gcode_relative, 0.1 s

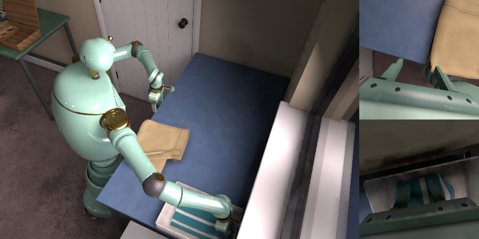R 340 -753 32, 16 -21 -97, -81 -59 -1, 45. L 367 -19 150, 0 -1 -100, -76 -65 0, 81. Base. Camera -61 -1022 1338, 31 55 -77, 87 -49 0

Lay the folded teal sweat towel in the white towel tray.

G4 P0
